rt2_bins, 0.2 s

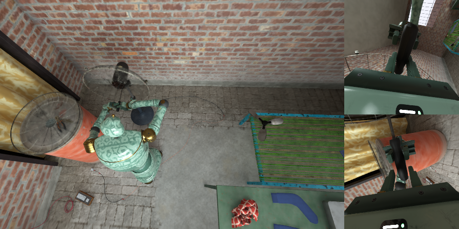R 479 53 998, 22 85 -48, -7 -47 -88, 36. L 521 58 990, -21 -85 48, -9 -47 -88, 26. Base. Camera -298 -416 2359, 40 -3 -91, -17 -98 -4

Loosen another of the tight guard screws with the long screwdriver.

0 132 145 117 128 128 128 171 128 128 128 128 128 128 254 128 128 128
